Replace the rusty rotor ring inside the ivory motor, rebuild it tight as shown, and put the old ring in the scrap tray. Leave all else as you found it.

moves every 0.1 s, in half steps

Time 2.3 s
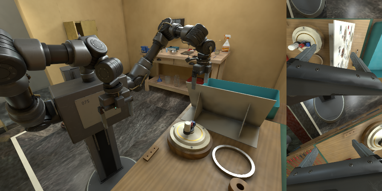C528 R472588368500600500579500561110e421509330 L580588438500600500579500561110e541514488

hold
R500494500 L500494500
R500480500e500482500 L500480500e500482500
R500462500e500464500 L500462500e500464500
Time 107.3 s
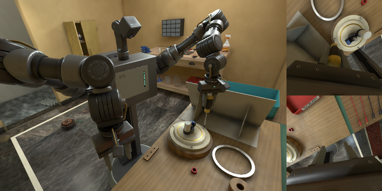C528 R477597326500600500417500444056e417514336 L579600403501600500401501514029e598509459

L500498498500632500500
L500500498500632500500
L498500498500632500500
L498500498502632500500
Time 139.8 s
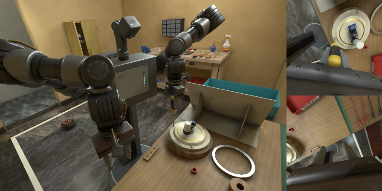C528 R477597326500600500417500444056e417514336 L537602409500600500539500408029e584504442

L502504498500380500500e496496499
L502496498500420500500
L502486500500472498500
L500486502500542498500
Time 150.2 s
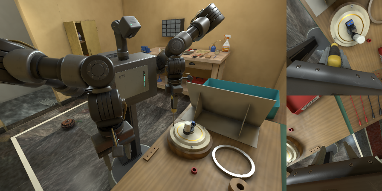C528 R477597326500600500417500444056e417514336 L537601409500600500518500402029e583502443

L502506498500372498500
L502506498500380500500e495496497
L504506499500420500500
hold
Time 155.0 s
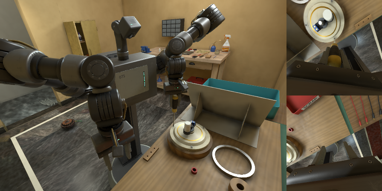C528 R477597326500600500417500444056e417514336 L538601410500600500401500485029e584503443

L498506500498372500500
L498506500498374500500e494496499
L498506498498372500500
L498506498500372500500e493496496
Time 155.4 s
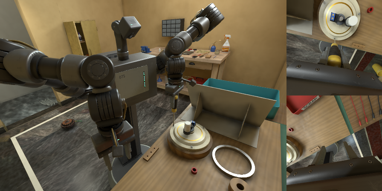C528 R477597326500600500417500444056e417514336 L538601410500600500447500415029e583502443

L500506498500370500500
L500506498498372500500
L500506498498372498500e493496494
L501506496500372498500
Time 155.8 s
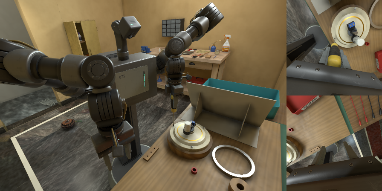C528 R477597326500600500417500444056e417514336 L537601409500600500529500404029e582502443

L501506496500372500500e491496496
L503504497500380500500
L502496498500420500500
L502486500500472500500
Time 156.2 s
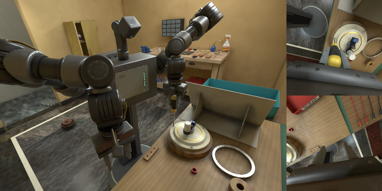C528 R477597326500600500417500444056e417514336 L537601409500600500582500442029e582501443

L502484502500540498500
L499490504500594500500e497494505
L499498504500624500500e500498502
L500500502500630500500
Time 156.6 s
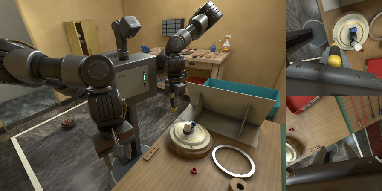C528 R477597326500600500417500444056e417514336 L537599409500600500532500405029e581500445

L502500502500630500500e504504501
L503500503500632500500
L503500503500632500500e503502503
L502500502500634500500
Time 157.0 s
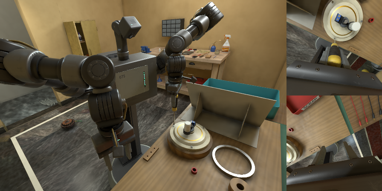C528 R477597326500600500417500444056e417514336 L538599410500600500446500416029e583501445

L502500500500632500500
L502500500500632500500e504502501
L504500499500632500500
L504498499500632500500
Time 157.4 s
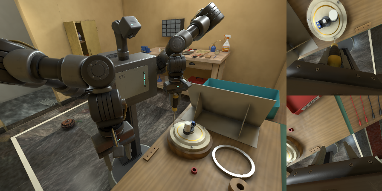C528 R477597326500600500417500444056e417514336 L539599410500600500401500489029e583502445

L502498498500632500500e502504498
L502500498500632500500
L500500498500632500500e498500498
L500500498500630500500
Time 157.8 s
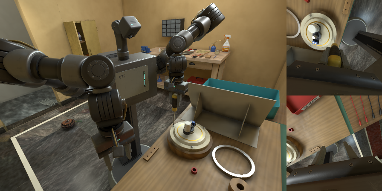C528 R477597326500600500417500444056e417514336 L539599409500600500430500571029e584502445

L501498496500632500500
L498500498500632500500e498502498
L498500498500632500500
L497500497500632500500
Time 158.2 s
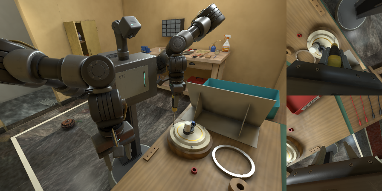C528 R477597326500600500417500444056e417514336 L539599409500600500512500599029e584503444

L497498497500632500500e499502496
L496500499500626500500
L498510500500582500500
L500518500500532500500
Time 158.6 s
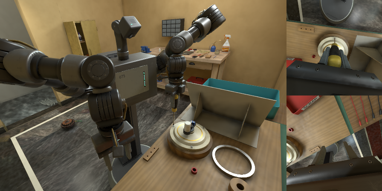C528 R477597326500600500417500444056e417514336 L538600408500600500573500569029e585504443

L502516500500482498500
L502508500500456500500
L502506500500460500500e498500500
hold
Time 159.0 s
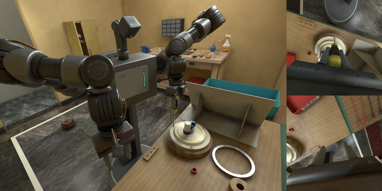C528 R477597326500600500417500444056e417514336 L538601408501600500557500582029e585505442

hold
hold
L502506502500452500500
L503506503500404500500e502502502
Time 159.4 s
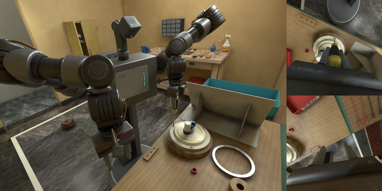C528 R477597326500600500417500444056e417514336 L539601408501600500540500592029e584504442

L503506503500376500500
L503506503500372500500e500498502
L501506504498372500500
L501506504498372500500
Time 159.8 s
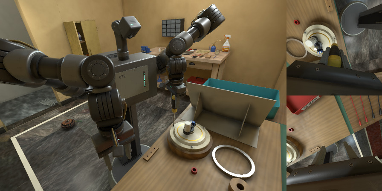C528 R477597326500600500417500444056e417514336 L539601409501600500458500591029e584504443

L501506504498370500500e500498502
L502506502500370502500
L500506502500372500500e498496502
L500506502498374500500
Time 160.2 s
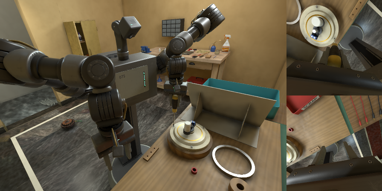C528 R477597326500600500417500444056e417514336 L539601410500600501404500527029e584503444

L498506502498372500500e494494499
L498506502498372500500
L498506500500370500500
L498506500500370500500e493498496
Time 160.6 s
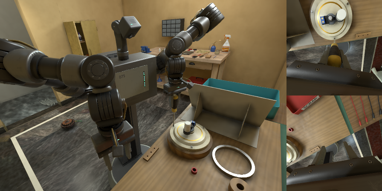C528 R477597326500600500417500444056e417514336 L538601410500600500416500445029e583502444

L498506498500372500500
L498506498498372500500
L498506498498372498500e491496496
L500506498500372500500
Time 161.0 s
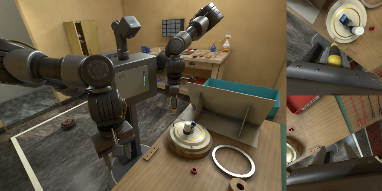C528 R477597326500600500417500444056e417514336 L537601410500600500486500401029e582501444

L501506496500372500500e493496496
L501506496500372500500
L501506496500372498500e491496494
L503504497500380498500
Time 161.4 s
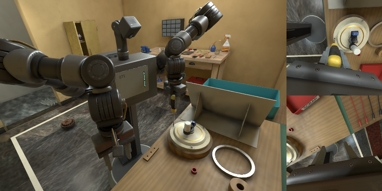C528 R477597326500600500417500444056e417514336 L537601409500600500566500425029e581501443

L502496498500418500500
L502486500500472500500
L502486502500540500500e495488511
L499490504500594500500e496492507
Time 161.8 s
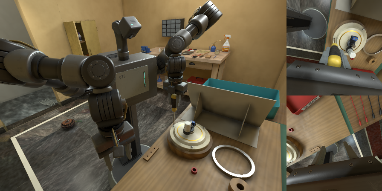C528 R478597326500600500417500444056e417514336 L538599409500600500570500428029e581500445

L499498504500624500500e502498502
L499500504500632500500
L502500502500632500500
L503500505500632500500e504502501
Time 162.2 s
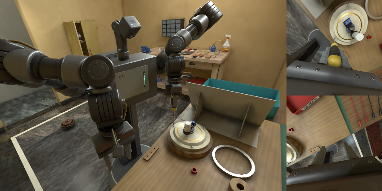C528 R477597326500600500417500444056e417514336 L538599409500600500489500401029e581500445

L503498503500632500500
L503498503500634500500
L502500500500632500500e503502503
L504500501500630500500
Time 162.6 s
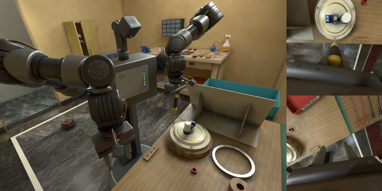C528 R477597326500600500417500444056e417514336 L538599410500600500415500447029e583501445

L504500501500632500500
L502498500500632500500e504504499
L502500498500632500500
L503500497500634500500e500502498
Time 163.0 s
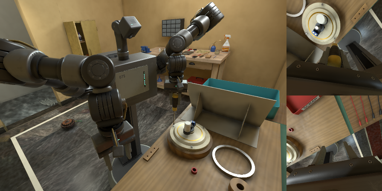C528 R477597326500600500417500444056e417514336 L539599410500600500406500533029e583501445

L501500496500634500500
L501500496500632500500e500500498
L500500498500632500500
L500498498500632500500
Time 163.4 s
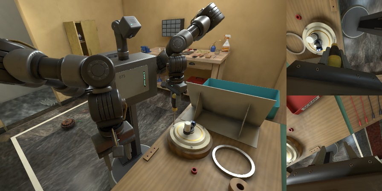C528 R477597326500600500417500444056e417514336 L539599409500600500468500595029e584502445

L498498498500632500500e498502498
L498500498500632500500
L497500497500632500500e495500497
L497502497502624500500
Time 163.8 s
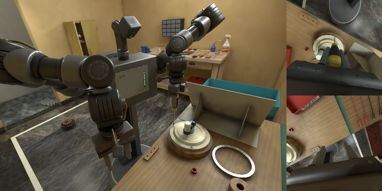C528 R477597326500600500417500444056e417514336 L539599408500600500554500584029e584502444

L498510500500582498500
L500518500500530500500
L500516500500482500500
L502508500500448500500
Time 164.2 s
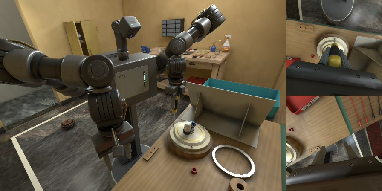C528 R477597326500600500417500444056e417514336 L538601408500600500566500575029e584504442

L502506502500416500500e498500502
L503506503500392500500
L503506503500380500500e500498502
L503506503500374500500
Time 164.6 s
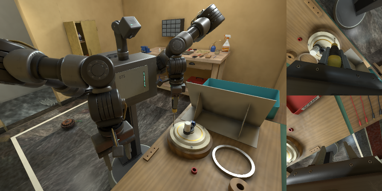C528 R477597326500600500417500444056e417514336 L539601409501600500501500600029e584503443

L501506504498374500500e500498502
L501506504498374500500
L501506504498376500500e498496502
L500506502500376500500
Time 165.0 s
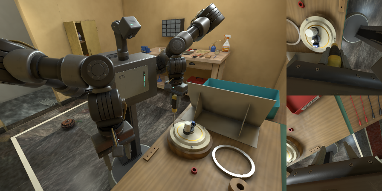C528 R477597326500600500417500444056e417514336 L539601410500600500427500568029e584503444

L500506502500374500500e496496499
L500506502498374500500
L500506502498376500500e496496501
L498506502498376500500
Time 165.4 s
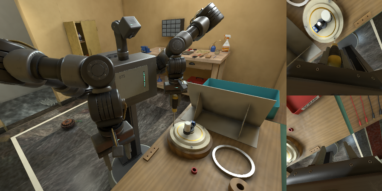C528 R477597326500600500417500444056e417514336 L538601410500600500400500491029e583502444

L498506500498374500500
L498506500498374500500e493496496
L498506498500374500500
L498506498500374500500e490494498
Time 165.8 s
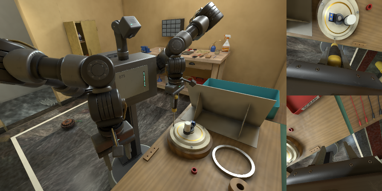C528 R477597326500600500417500444056e417514336 L538601410500600500441500419029e582501444

L498506498500376500500
L498506498500376498500
L498506498500376498500e491498494
L501506496500382500500
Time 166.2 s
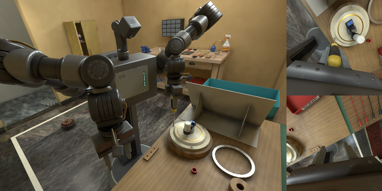C528 R477597326500600500417500444056e417514336 L537601409500600500519500402029e581500444

L502506498500420500500
L502506500500464500500
hold
hold
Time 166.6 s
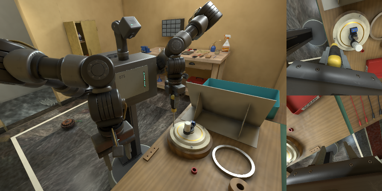C528 R477597326500600500417500444056e417514336 L537601409500600500543500410029e581500444

hold
R507500514500510500480 L502502498500450500500e494496499
R516500528500520500500 L502500498500400500500
R525498543500528500500 L503496497500370500500
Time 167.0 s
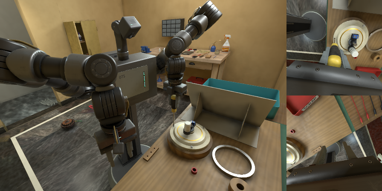C528 R479597329500600500413500451045e418514336 L537601409500600500576500435029e580500444

R528496549500534500500 L502490498500376498500e492490507
R531496556500538500500 L500480498500418500500e491484514
R532498560500540500500 L500472500500464500500
R532498560500540500500 L498468502
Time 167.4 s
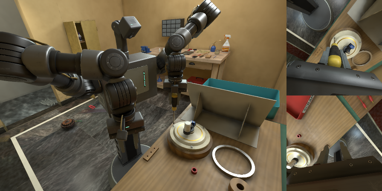C528 R485596340500600499403500475036e424512337 L538597409500600500597500477029e579497447

R532498558502540500500 L500466502500502500500
R529498554502538500500 L495460503500514500500
R526498547500534500500 L487452501500526500500
R518498537500526500500 L474454498500534498500
